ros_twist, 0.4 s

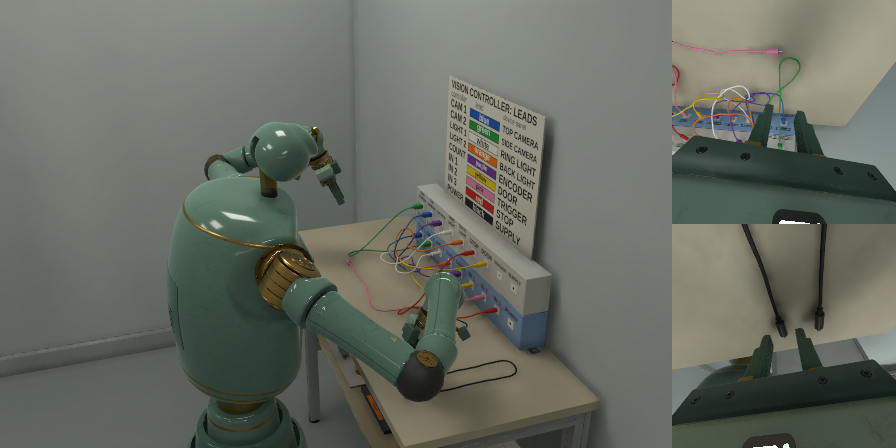R 355 -235 834, -42 0 -91, 2 -100 -1, 33. L 403 435 1003, 41 -11 -90, 24 97 -1, 30. Base. Camera -135 -1414 1766, 25 88 -40, 96 -28 -3

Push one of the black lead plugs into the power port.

right_twist: {linear: {x: -0.005, y: 0.004, z: -0.036}, angular: {x: 0.00, y: 0.00, z: 0.02}}
right_gripper: {position: 0.027}
left_twist: {linear: {x: 0.000, y: 0.000, z: 0.000}, angular: {x: 0.00, y: 0.00, z: 0.00}}
left_gripper: {position: 0.030}
cmd_vel: {linear: {x: 0.000, y: 0.000}, angular: {z: 0.000}}
